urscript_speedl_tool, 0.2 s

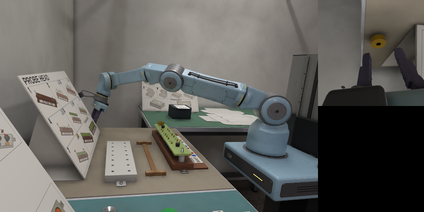R -299 260 996, -31 93 -19, 52 0 -86, 38. Base. Camera 306, 1 17 98, 100 -7 0

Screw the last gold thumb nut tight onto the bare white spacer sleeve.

speedl(in_tool([0.007, -0.001, 0.018, 0.00, 0.00, 0.00]), a=5)
rq_move(121)
set_base([0.000, 0.000, 0.00])
